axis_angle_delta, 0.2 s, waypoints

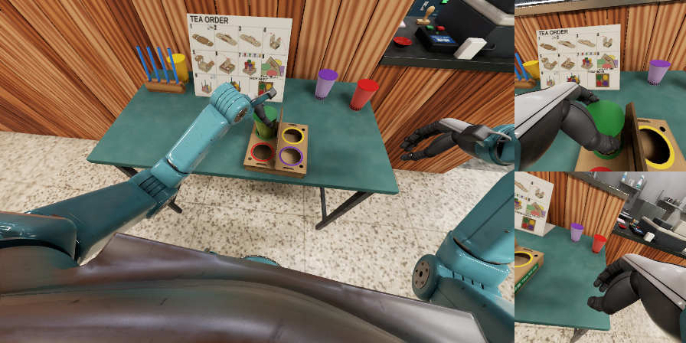R 475 -301 193, 10 33 -94, 97 -26 1, 21, tips 15 29 124, 21 65 125, 4 65 125. L 601 73 126, 26 -53 -81, -87 -48 4, 70, tips 15 -6 125, 21 -91 126, 4 -90 125. Base. Camera 147 13 533, 50 10 -86, 20 -98 0

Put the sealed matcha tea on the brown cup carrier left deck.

right position: 0.0 0.0 0.0; gripper: 2.1; thumb: 0.0 0.0 0.0; index: 0.0 0.1 0.0; middle: 0.0 0.0 0.0
left position: 0.0 -0.4 -1.3; rotation: 1.00 -0.01 -0.01 2.5; gripper: 5.5; thumb: 0.3 -3.7 -0.6; index: 0.0 2.3 -0.1; middle: 0.0 1.4 -0.2
